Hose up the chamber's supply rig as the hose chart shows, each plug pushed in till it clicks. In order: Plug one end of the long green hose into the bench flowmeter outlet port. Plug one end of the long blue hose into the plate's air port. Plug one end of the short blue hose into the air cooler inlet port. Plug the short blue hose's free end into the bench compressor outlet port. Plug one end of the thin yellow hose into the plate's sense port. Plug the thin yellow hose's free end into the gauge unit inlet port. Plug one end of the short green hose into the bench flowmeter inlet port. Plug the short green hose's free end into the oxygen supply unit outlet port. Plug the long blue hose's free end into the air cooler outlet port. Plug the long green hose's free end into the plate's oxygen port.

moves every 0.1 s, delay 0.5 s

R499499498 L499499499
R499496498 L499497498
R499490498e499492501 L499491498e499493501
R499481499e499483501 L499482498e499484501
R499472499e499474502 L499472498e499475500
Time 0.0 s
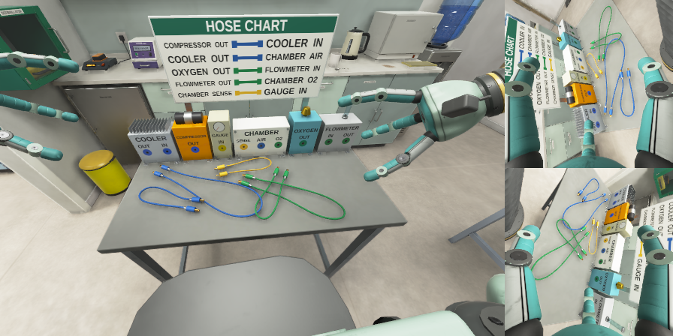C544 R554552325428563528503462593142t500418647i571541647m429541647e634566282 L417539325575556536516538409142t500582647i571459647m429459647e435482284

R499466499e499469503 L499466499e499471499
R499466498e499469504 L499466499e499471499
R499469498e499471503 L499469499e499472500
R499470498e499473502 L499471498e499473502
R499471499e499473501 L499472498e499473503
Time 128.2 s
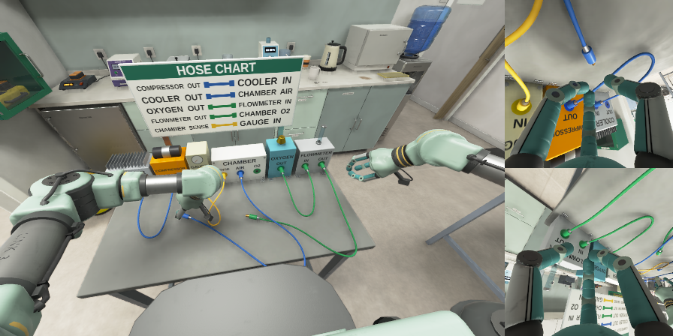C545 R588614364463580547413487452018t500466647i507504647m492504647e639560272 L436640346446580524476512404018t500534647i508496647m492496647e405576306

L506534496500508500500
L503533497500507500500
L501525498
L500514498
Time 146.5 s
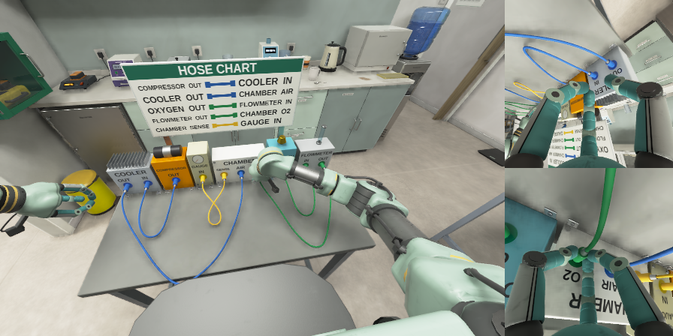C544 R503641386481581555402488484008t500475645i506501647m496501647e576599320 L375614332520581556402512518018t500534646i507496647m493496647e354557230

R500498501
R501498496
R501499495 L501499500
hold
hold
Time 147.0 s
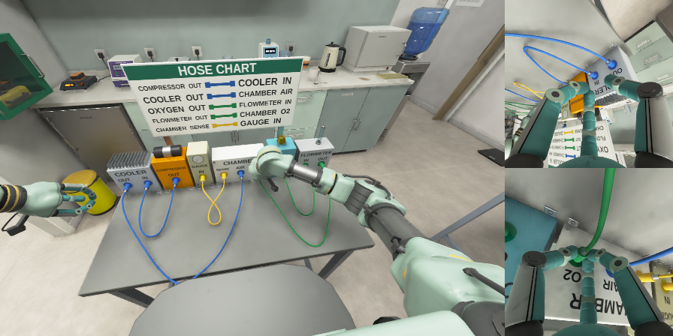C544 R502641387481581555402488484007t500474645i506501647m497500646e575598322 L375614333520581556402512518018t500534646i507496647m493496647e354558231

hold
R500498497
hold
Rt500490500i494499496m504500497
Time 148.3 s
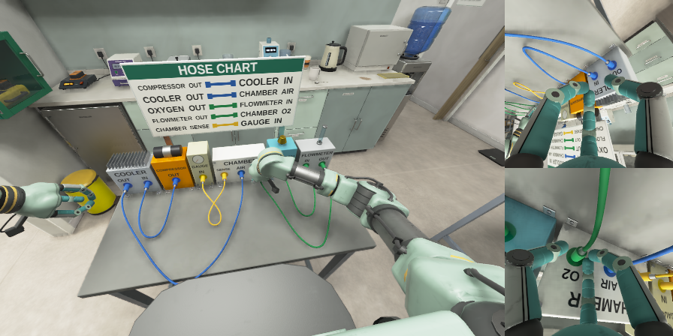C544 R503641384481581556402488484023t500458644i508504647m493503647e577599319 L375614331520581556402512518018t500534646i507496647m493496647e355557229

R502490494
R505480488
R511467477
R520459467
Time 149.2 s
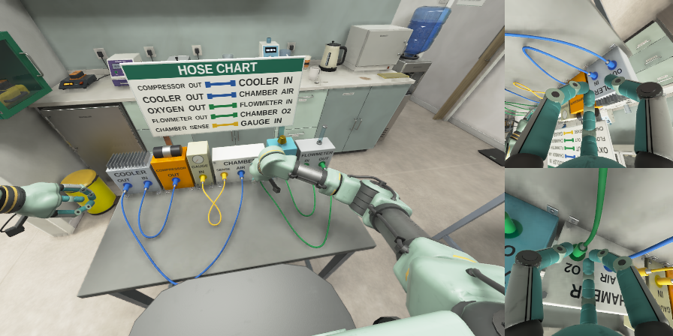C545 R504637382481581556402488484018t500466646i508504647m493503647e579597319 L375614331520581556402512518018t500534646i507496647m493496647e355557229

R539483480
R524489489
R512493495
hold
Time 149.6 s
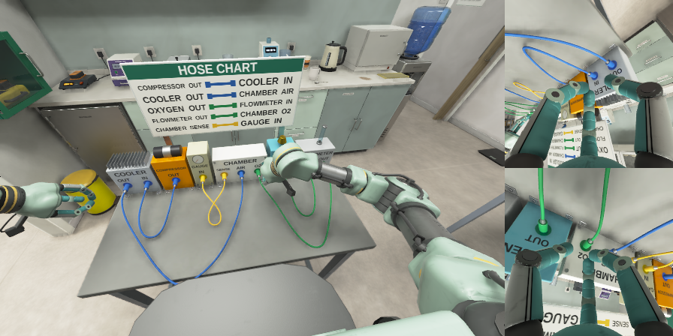C544 R515625369481581556402488484018t500466646i508504647m493504647e593592316 L375614331520581556402512518018t500534646i507496647m493496647e355557229

hold
hold
hold
hold
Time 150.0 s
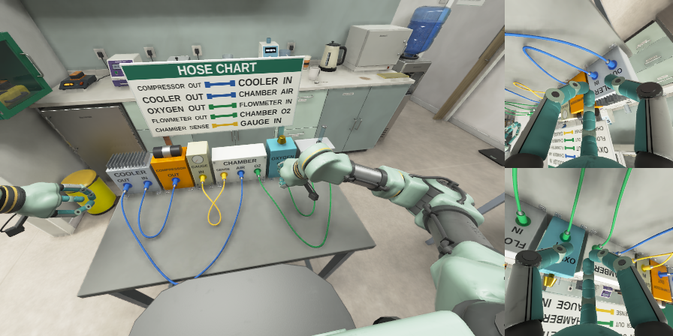C544 R528620362481581556402488484018t500466646i508504647m493504647e606586310 L375614332520581556402512518018t500534646i507496647m493496647e354557229

hold
hold
R501499499
hold
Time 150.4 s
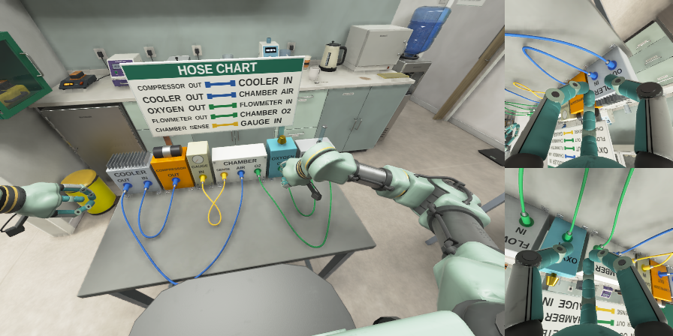C544 R529619361481581556402488484018t500466646i508504647m493504647e607586310 L375614332520581555402512518018t500534646i507496647m493496647e354557229

hold
hold
hold
hold
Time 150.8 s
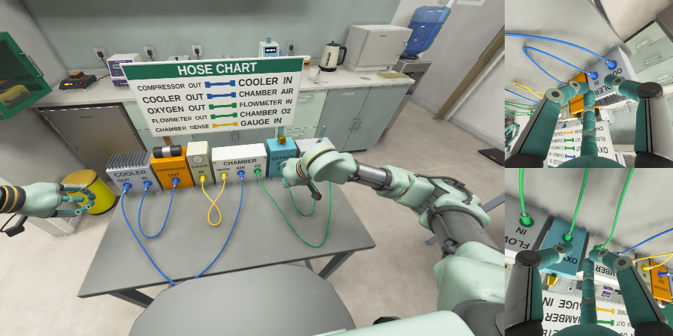C544 R529619361481581556402488484018t500466646i508504647m493504647e607586310 L375614332520581556402512518018t500534646i507496647m493496647e354557229

hold
hold
hold
hold
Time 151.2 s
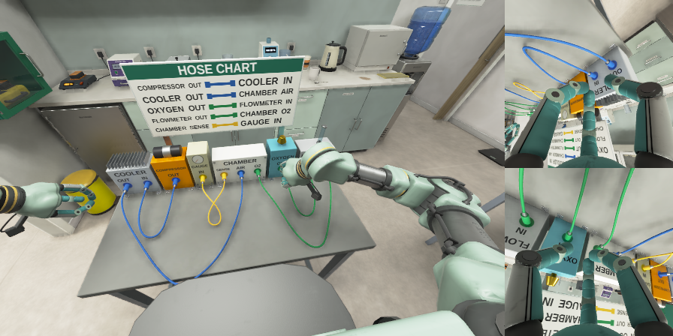C544 R529619361481581556402488484018t500466646i508504647m493504647e607586310 L375614332520581556402512518018t500534646i507496647m493496647e354557229

done
